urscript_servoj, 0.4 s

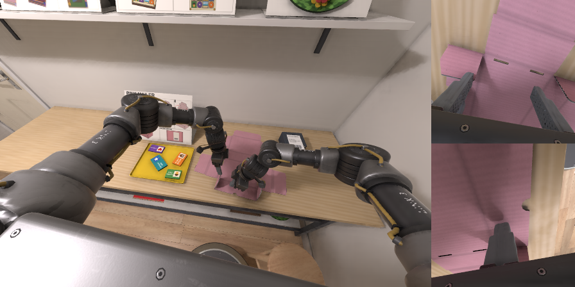R joints 71 15 -103 94 -51 -14 72, 457 -4 29, 1 38 -93, -100 2 0, 0. L joints 81 13 -104 82 -65 -3 69, 529 64 75, -2 -16 -99, 100 -1 -1, 85. Torso joints 808. Base. Head 11 49. Camera 126 15 701, 65 13 -75, 19 -98 0
servoj([1.2319, 0.2691, -1.7926, 1.6390, -0.8884, -0.2483, 1.2548]) # right
rq_move(255) # right
servoj([1.4116, 0.2184, -1.8084, 1.4397, -1.1339, -0.0463, 1.1976]) # left
rq_move(59) # left
set_torso([0.808])
set_base([0.000, 0.000, 0.0000])
set_head([0.1958, 0.8502])

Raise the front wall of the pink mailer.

servoj([1.2862, 0.2429, -1.7741, 1.6471, -0.9359, -0.1927, 1.3686]) # right
rq_move(142) # right
servoj([1.4639, 0.2727, -1.8081, 1.6392, -1.1586, -0.0806, 1.2985]) # left
rq_move(60) # left
